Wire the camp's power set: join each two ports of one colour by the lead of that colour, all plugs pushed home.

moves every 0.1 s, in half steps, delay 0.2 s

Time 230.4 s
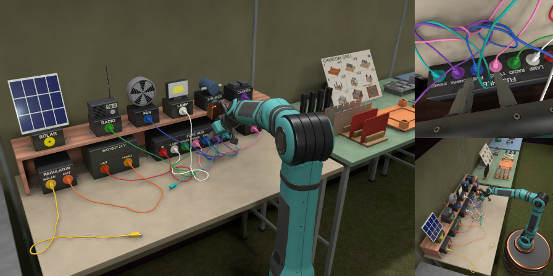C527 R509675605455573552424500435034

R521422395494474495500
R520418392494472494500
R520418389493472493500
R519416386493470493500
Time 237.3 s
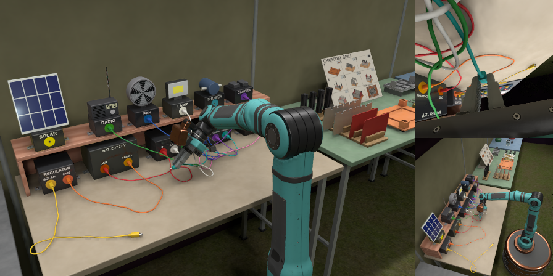C527 R474678559436567464548499413012

R553418576502548501500
R552422576500548500500
R551430577501548498500
R552436578500548498500
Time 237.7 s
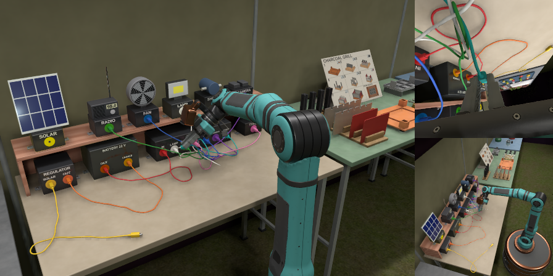C527 R482664572428567483523499403012

R552446577502550498500
R553452577502550500500
R554460577502550500500
R554466577502548500500
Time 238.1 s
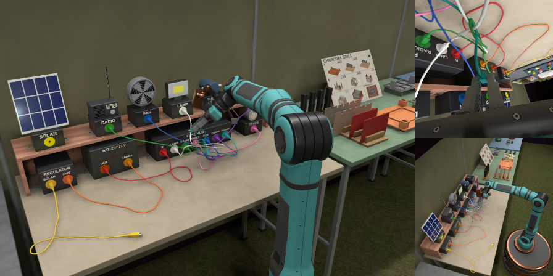C527 R491654585427568503495499400012

R554476578502548498500
R554484577502548498500
R554492577501550498500
R554498576502550499500
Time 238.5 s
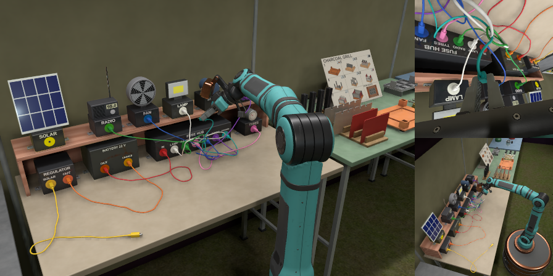C527 R500650599431568524467499406012

R553506577502548499500
R554514578502548499500
R551518579501548497500
R547520580500546497500
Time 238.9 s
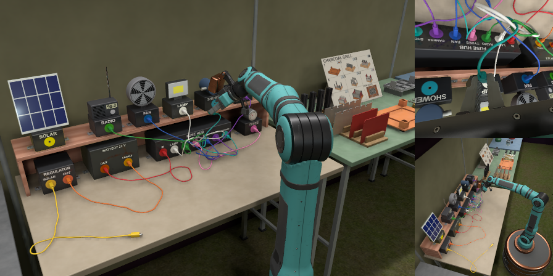C527 R509650612440568542442499419012

R540520583502544499500
R532518586501540499500
R515516590501534499500
R497512588501526498500
